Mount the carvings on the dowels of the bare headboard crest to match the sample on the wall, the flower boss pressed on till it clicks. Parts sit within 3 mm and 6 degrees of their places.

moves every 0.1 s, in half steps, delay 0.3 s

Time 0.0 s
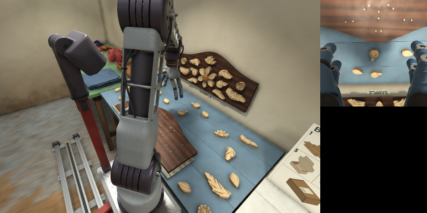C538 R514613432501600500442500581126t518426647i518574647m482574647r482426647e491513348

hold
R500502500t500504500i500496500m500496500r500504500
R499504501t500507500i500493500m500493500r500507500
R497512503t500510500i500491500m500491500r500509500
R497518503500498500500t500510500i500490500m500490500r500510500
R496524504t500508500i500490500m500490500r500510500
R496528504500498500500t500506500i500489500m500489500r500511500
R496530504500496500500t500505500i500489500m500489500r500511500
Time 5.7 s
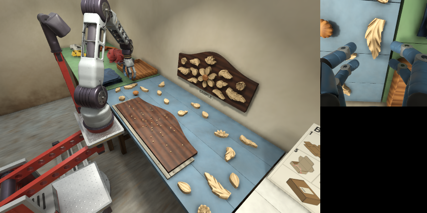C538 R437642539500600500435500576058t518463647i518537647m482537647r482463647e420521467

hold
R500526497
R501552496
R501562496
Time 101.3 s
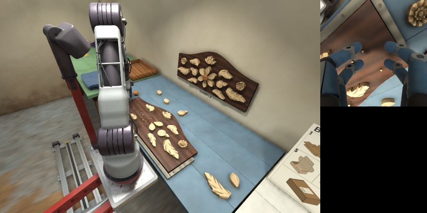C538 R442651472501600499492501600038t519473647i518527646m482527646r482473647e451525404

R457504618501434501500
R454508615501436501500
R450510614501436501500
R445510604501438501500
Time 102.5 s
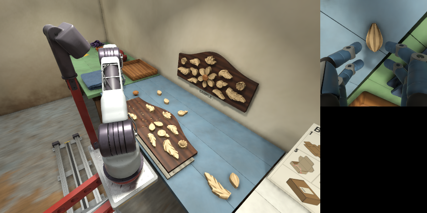C538 R413655528501600500404501529038t519473647i518527646m482527646r482473647e435571439

R500504500
R500514500
R500524500
R500530500
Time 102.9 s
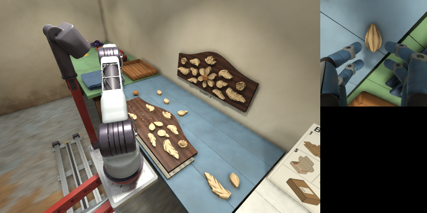C538 R413655528501600500404500529038t519473647i518527646m482527646r482473647e435570439

R501532501
R501528501
R500520500t500504500i500497500m500497500r500503500
R499510501t500507500i500494500m500493500r500507500
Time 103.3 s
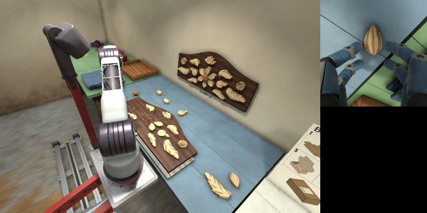C538 R413659528501600500404500529038t519473647i518527646m482527646r482473647e435572440

R499504501t500510500i500491500m500490500r500510500
Rt500501500i500499500m500499500r500501500
Rt500504498i500494498m500497498r500503498
Rt500507497i500489496m500494497r500507497
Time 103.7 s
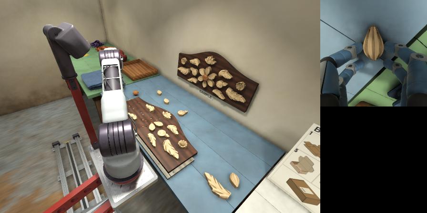C538 R413664529501600500404500529033t519476647i518525646m482525646r482475647e435574441

Rt500509496i500486495m500490496r500510496
Rt500509497i500487496m500493498
Rt500511497i500486496m500494499r500506499
R504494493500498500500
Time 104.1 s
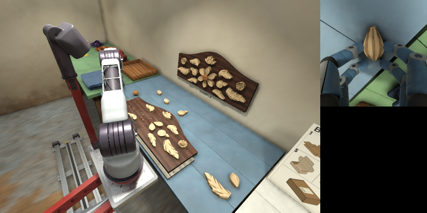C538 R413664529501600500404500529031t519477647i518524646m482517644r482483645e435574441

R513482482m500498500r500502500
R529464462500496500500
R548450438500494500500
R564446415500490500500
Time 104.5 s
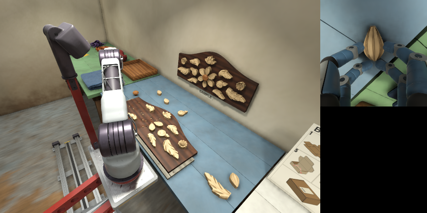C538 R414663528501600500404500528030t519478646i518524646m482510643r482490643e435573440

R578456400500488500500
R583474394500488500500
R584488390499488499500
R584498390496488499500
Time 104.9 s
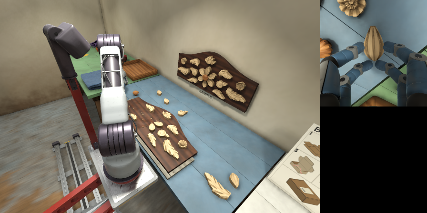C538 R425654513500600501403500523030t519478647i518524646m482510643r482491643e440554431

R584500390497488500500
R583500392499488499500
R583498392499488499500
R583500392499488499500
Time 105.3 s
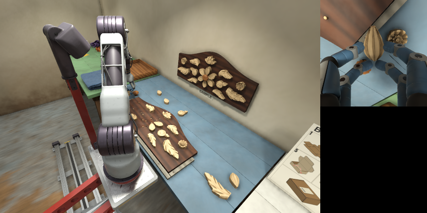C538 R443651490500600501401500514030t519478647i518524646m482510643r482491643e450534416

R583500392499488499500
R583500392499488499500
R584500393499488499500
R579498399499490499500
